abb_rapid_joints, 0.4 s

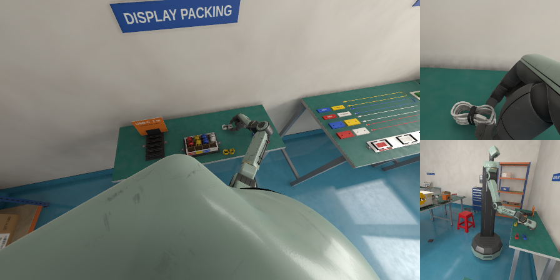R joints -28 24 73 48 -71 -22, 518 453 824, -43 40 -81, 58 81 9, 15, tips 19 33 148, 20 81 150, 8 52 84, -14 49 74. Torso joints 632. Base. Head 56 59. Camera 69 57 1597, 29 43 -85, 83 -56 0
MoveAbsJ [-28.0,23.6,72.5,48.2,-71.3,-21.5], vmax, fine, tool0;
g_MoveTo 14.7;
Set_thumb [19.1,32.8,148.3];
Set_index [20.3,81.0,149.6];
Set_middle [7.8,52.2,83.8];
Set_ring [-13.5,48.5,74.5];
Set_torso [632.3];
Set_base [0.0,0.0,0.0];
Set_head [55.7,58.7];

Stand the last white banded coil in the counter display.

MoveAbsJ [-28.0,16.3,90.7,53.0,-75.3,-45.0], vmax, fine, tool0;
g_MoveTo 0.2;
Set_thumb [19.6,40.5,146.6];
Set_index [21.3,74.2,148.2];
Set_middle [7.8,52.2,77.7];
Set_ring [-13.5,49.8,69.8];
Set_base [-0.1,0.0,0.0];
Set_head [55.6,58.7];
